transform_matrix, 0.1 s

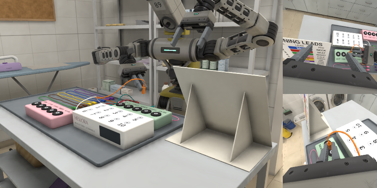R 513 98 160, 29 73 -61, 93 -38 -1, 11. L 503 283 339, 60 -16 -79, -26 -97 0, 110. Base. Camera 1294 659 388, -78 -57 -26, -58 81 -2
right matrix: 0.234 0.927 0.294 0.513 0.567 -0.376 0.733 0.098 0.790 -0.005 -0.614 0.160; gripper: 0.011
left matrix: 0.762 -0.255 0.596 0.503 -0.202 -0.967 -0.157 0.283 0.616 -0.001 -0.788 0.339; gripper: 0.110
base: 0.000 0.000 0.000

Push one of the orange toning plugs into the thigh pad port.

right matrix: 0.187 0.924 0.334 0.514 0.453 -0.383 0.805 0.105 0.872 0.001 -0.490 0.125; gripper: 0.000
